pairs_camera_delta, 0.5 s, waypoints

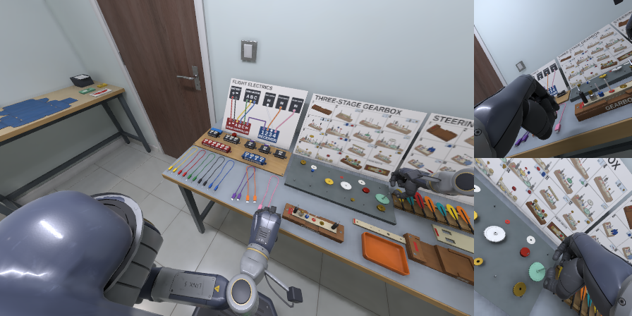R 577 118 583, 1 69 73, 28 -70 66, 8, tips 18 31 106, 18 63 108, 6 43 74, -10 40 66, -22 39 59. L 130 193 520, 39 0 92, -19 98 9, 0, tips 21 -44 80, 18 -48 125, 6 -43 74, -10 -40 66, -22 -38 60. Base. Camera 573, 0 -71 -70

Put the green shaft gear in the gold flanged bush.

R: position x=-1 y=+17 z=+17 rotation rx=-0.1 ry=+0.0 rz=+0.0 grip=-6 thumb thumb_x=+0 thumb_y=+3 thumb_z=-1 index index_x=+1 index_y=-4 index_z=-2 middle middle_x=+0 middle_y=+0 middle_z=-2 ring ring_x=+0 ring_y=+0 ring_z=-2 little little_x=+1 little_y=+1 little_z=-1 | L: position x=+0 y=+0 z=+0 thumb thumb_x=+1 thumb_y=-1 thumb_z=+1 index index_x=-1 index_y=-1 index_z=+1 middle middle_x=+0 middle_y=+0 middle_z=+1 ring ring_x=+0 ring_y=+0 ring_z=+0 little little_x=+0 little_y=+0 little_z=+1 | base forward=+0 left=+0 turn_left=+0.0
